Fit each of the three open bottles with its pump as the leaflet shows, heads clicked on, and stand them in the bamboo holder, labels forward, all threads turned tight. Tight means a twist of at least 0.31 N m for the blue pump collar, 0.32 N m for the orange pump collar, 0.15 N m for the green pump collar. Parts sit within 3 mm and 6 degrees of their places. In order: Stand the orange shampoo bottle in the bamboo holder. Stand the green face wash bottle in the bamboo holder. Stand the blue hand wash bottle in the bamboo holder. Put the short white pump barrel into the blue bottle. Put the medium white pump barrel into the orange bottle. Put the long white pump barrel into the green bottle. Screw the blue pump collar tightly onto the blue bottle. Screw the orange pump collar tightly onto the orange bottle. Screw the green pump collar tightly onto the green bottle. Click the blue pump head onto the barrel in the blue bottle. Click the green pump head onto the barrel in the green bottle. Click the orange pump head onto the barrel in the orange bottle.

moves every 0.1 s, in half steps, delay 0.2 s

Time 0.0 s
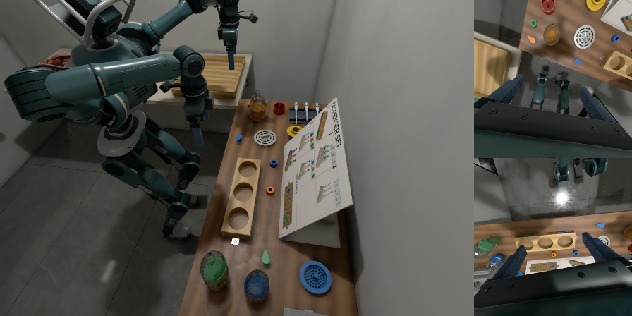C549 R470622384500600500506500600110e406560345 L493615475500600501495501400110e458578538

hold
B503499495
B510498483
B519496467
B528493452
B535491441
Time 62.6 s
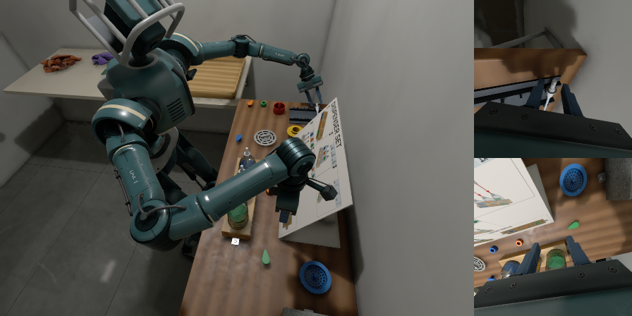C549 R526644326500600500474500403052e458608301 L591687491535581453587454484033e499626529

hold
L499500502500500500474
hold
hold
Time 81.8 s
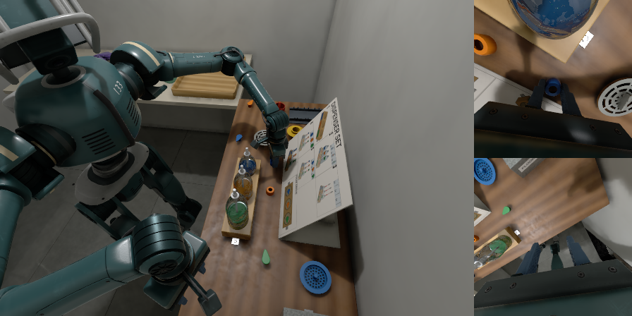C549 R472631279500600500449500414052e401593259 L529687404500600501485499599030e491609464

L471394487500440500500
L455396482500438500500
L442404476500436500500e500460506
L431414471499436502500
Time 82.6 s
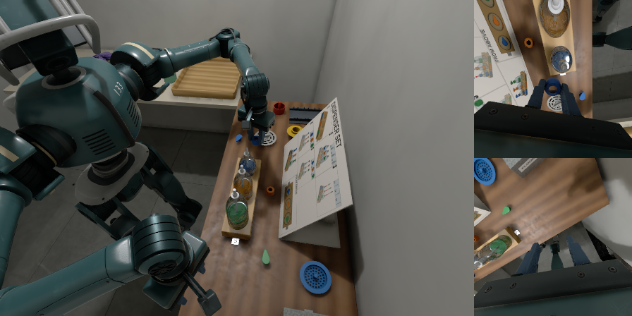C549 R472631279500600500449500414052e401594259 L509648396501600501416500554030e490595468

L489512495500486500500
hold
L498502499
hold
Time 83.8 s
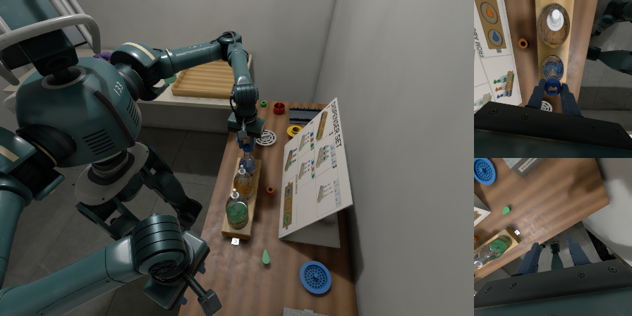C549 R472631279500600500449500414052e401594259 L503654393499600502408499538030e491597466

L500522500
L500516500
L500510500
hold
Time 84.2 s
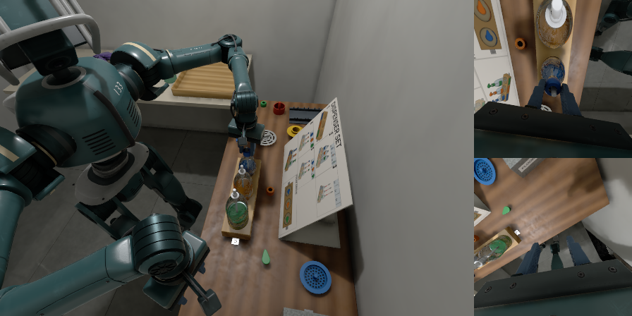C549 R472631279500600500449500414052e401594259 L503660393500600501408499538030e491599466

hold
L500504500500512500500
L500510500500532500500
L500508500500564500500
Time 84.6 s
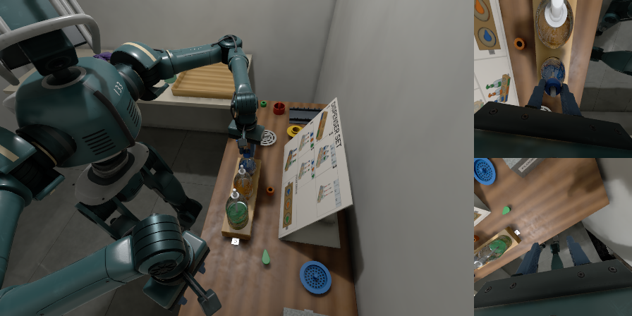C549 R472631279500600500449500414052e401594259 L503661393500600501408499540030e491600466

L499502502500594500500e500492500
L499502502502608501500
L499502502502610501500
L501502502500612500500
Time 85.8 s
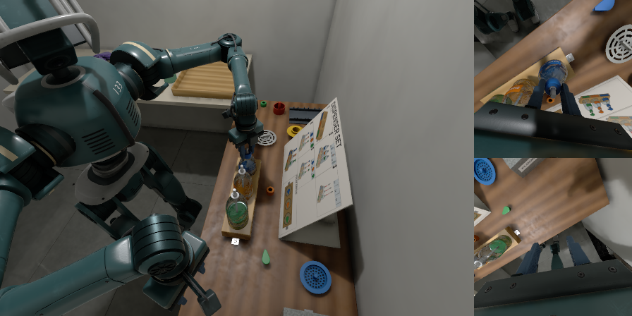C549 R472631279500600500449500414052e401593259 L503662393500600501589500547030e491599467

L504502501501612498500
L504502501501610498500
L504502499501610498500
L504502499500612500500e502492499
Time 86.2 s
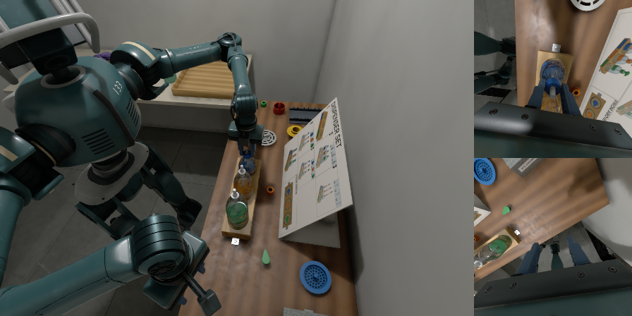C549 R472631279500600500449500414052e401593259 L503662393500600500593500464030e491598467

L504502499500612500500
L502502499501610498500
L502502499501610498500
L502502499500612500500
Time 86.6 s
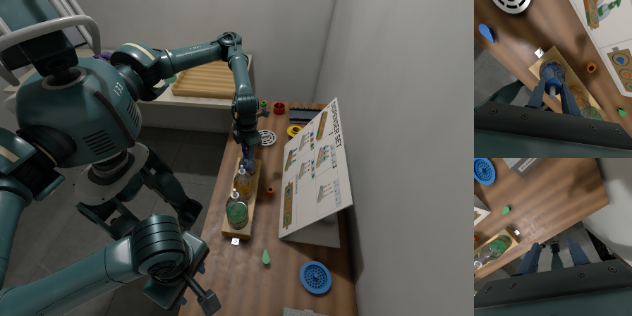C549 R472631279500600500449500414052e401594259 L503662393499600500535500406030e491597466

L502502499500612500500e501498496
L500502500501610498500
L500502500501608498500
L500502500500600500500e502494499
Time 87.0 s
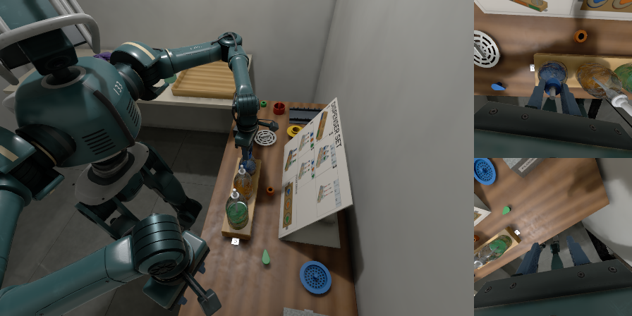C549 R472631279500600500449500414052e401593259 L503663393499600501453500412030e492597466

L500502500500584500500
L500502500500550500500
hold
hold
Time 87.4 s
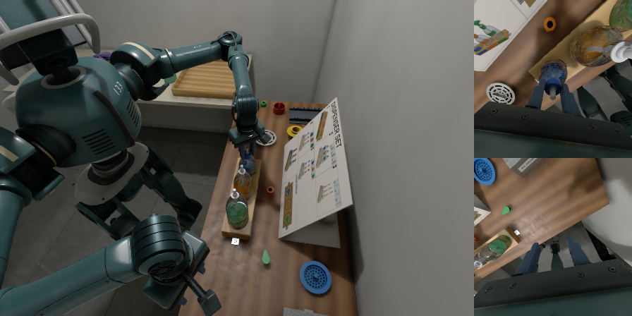C549 R472631279500600500449500414052e401593259 L503663393499600501408499461030e492597466

hold
L500502500500500500514
hold
hold
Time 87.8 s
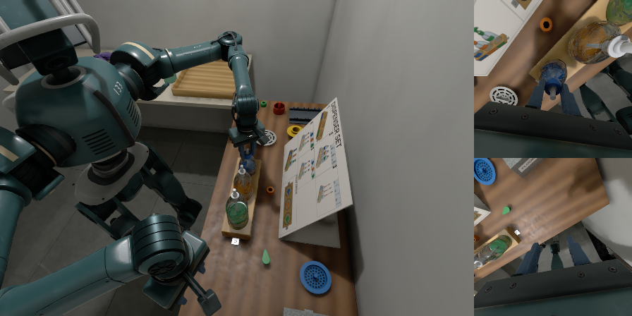C549 R472631279500600500449500414052e401593259 L503663393499600501407499463030e492597466

hold
L500500500501474498500
L500500500501430498500
L500500500500398500500
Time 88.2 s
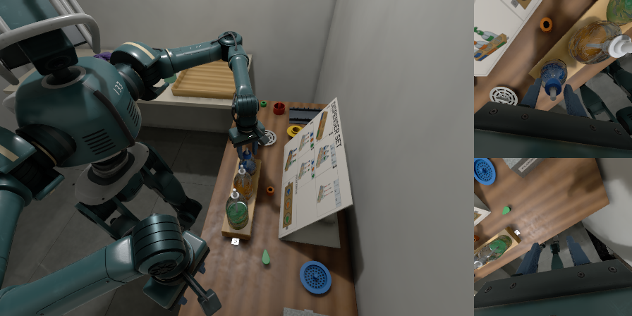C549 R472631279500600500449500414052e401593259 L503663393499600501408500461044e492597466

L500500500500388500500
L502498501500388500500e501498498
L500498500500388500500
L500500500498388499500
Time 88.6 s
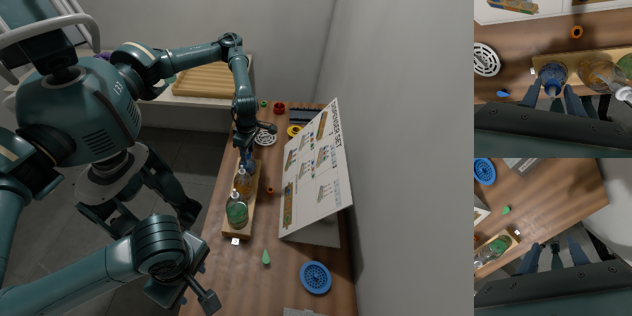C549 R472631279500600500449500414052e401593259 L503663393500600501460501409044e492598466

L500502500498388499500
L500500500500388500500e501500498
L500500500500388500500
L500500500500388500500
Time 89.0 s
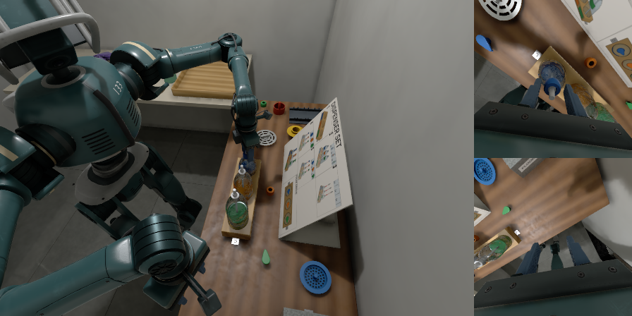C549 R472631279500600500449500414052e401593259 L503663393500600500543500409044e491598466

L499500502500388500500
L500498500500388500500e501498498
L500500500500388500500
L500500500500388500500
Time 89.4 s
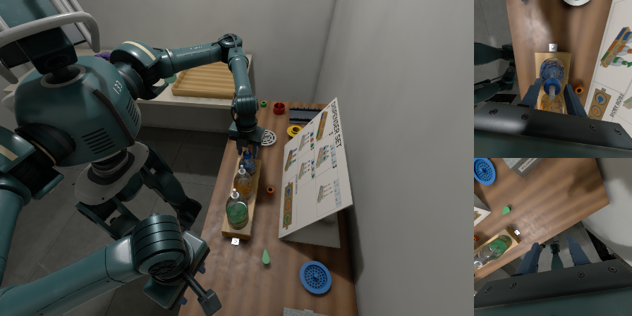C549 R472631279500600500449500414052e401593259 L503663393500600501599500483044e491598466

L499500502500388500500
L500500500500392500500e500500500
L500500500500398500500
L500500500500424500482
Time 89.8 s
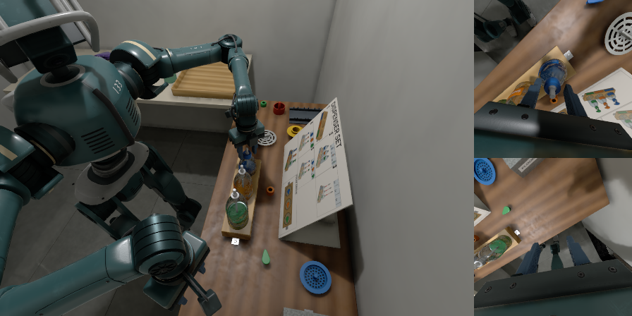C549 R472631279500600500449500414052e401593259 L503663393500600501578500562044e491599466

L499500502500464500500
hold
L500500500
hold
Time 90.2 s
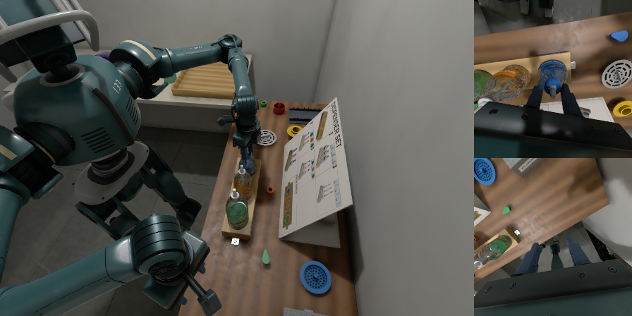C549 R472631279500600500449500414052e401593258 L503663393500600501552499585031e491599466

hold
L500500500500522500494
L500500500500562500500
L500500500500590500500e502490501
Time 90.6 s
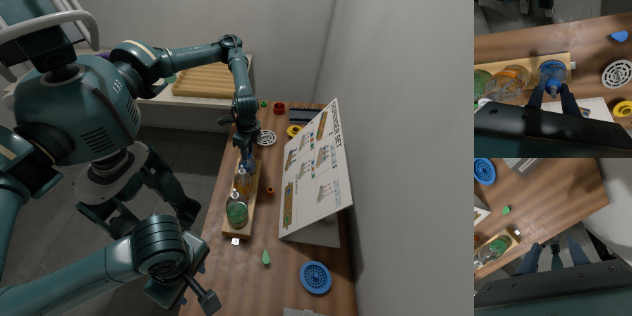C549 R472631279500600500449500414052e401593258 L503663393500600501554499584030e491599466

L502500501500598500500
L502500501500602500500
L502500501500602500500
L502500501501602498500
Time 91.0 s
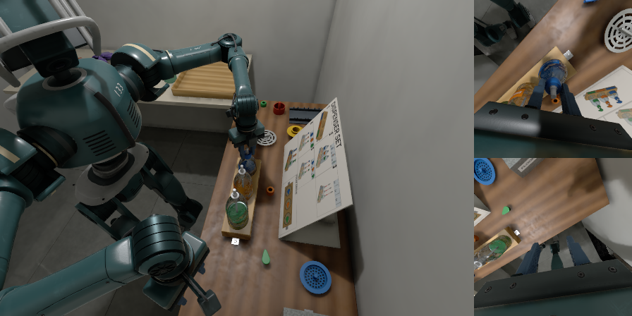C549 R472631279500600500449500414052e401594259 L503663393499600501595500533030e491598466

L502500501501602498500
L502500501501602498500e501492498
L502500501501602498500
L502500501501602498500
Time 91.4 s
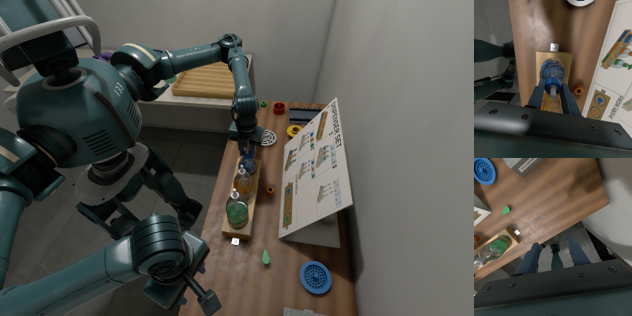C549 R472631279500600500449500414052e401594259 L503663393499600501590501457030e491599466

L501500502501602498500
L501500502500602500500
L502500501502602499500e503490497
L502500501502598499500
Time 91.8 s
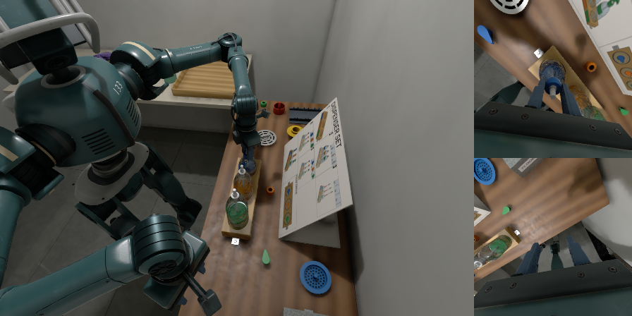C549 R472631279500600500449500414052e401593259 L503663393500600500534500406030e491598466

L499500502502588499500
L499500502502562499500
L498502501502530501500
L498502501
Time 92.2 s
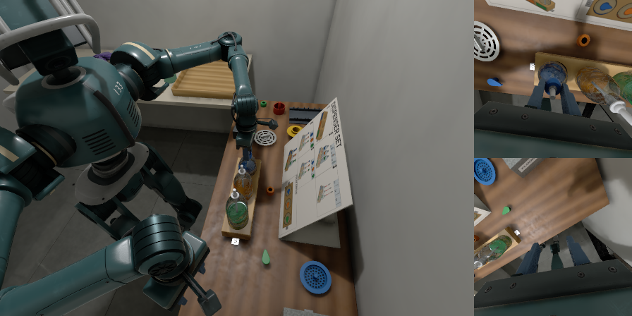C549 R472631279500600500449500414052e401593259 L503663393500600500468500405030e491597466

hold
L498502501502504501500
hold
hold
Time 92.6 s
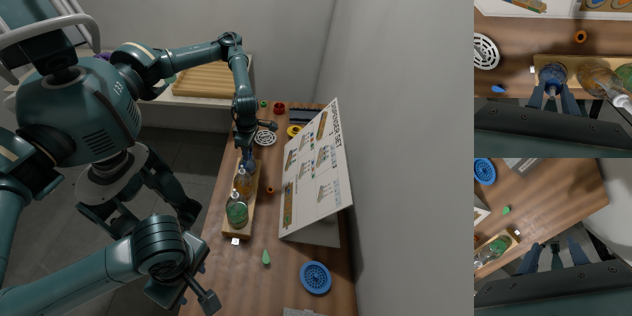C549 R472631279500600500449500414052e401593259 L503663393501600500461500408030e491597466

L498494501502498501500
L498488501502490501500
L498486501502476501500
L498494499500468500500
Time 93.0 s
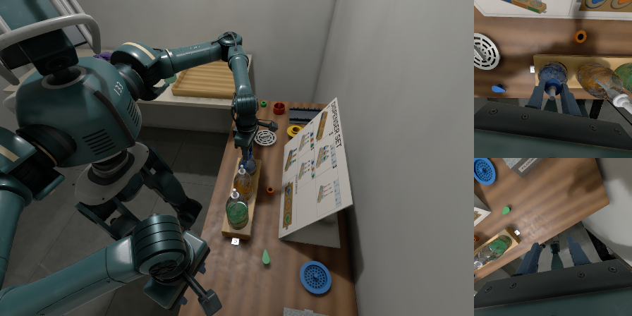C549 R472631279500600500449500414052e401594259 L503663393500600500462500407030e491597466

L501504498500476500500
L500512500500488500522
L500510500
hold
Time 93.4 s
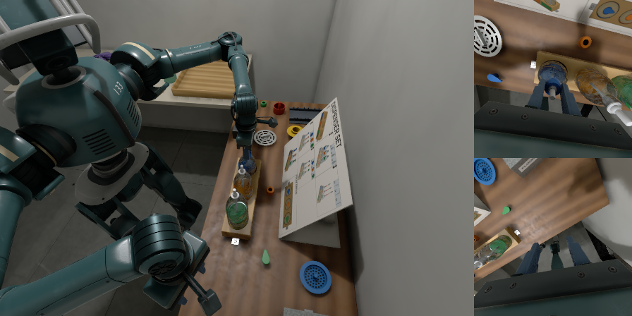C549 R472631279500600500449500414052e401593259 L503662393500600501480501402032e491597466

hold
L500496500
L500476500
L500452500
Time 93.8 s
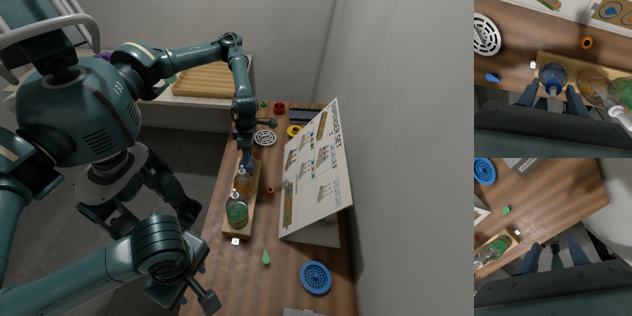C549 R472631279500600500449500414052e401593259 L503663393500600501481501402052e492597466

L500444500500496500500
L500446500500486500500
L500462500500456500500e499482502
L503476497500426500500e501484496
